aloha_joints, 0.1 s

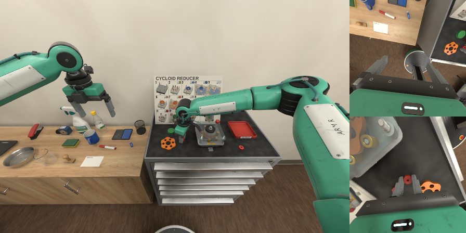R joints 100 22 -113 100 -83 69 11, 556 -47 16, 0 1 -100, -89 45 1, 23. L joints 102 59 -80 112 104 -106 55, 510 306 237, 0 0 -100, 0 -100 0, 110. Torso joints 690. Base. Camera 140 1 531, 76 -1 -65, -1 -100 0
[1.783, 1.035, -1.404, 1.950, 1.807, -1.850, 0.958, 1.00, 1.751, 0.382, -1.966, 1.744, -1.450, 1.208, 0.200, 0.21, 0.690, 0.000, 0.000, 0.000]

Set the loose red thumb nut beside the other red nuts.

[1.783, 1.034, -1.404, 1.949, 1.808, -1.851, 0.958, 1.00, 1.750, 0.381, -1.967, 1.743, -1.449, 1.209, 0.200, 0.30, 0.690, 0.000, 0.000, 0.000]
